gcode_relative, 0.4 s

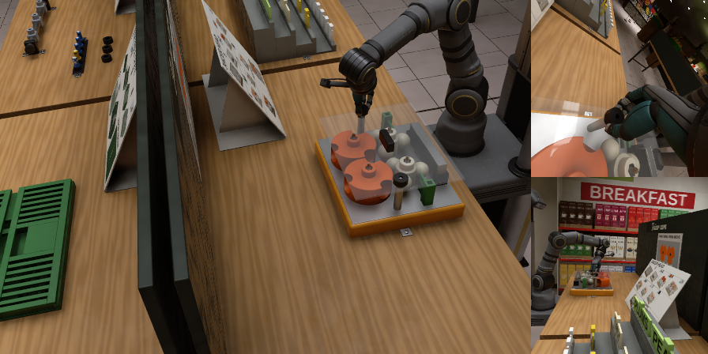R 368 40 139, 1 0 -100, -58 -82 0, 25, tips 13 23 104, 18 61 105, 3 58 106. Base. Camera 756 1114 949, -9 -74 -67, -98 19 -8

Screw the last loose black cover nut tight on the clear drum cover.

G91 G1 X-0.3 Y0.4 Z-0.1 A0.0 B0.1 C24.5 S31.7
M100 (thumb) -0.8 -6.5 0.5
M100 (index) -0.1 5.9 0.6
M100 (middle) 0.1 6.4 0.4
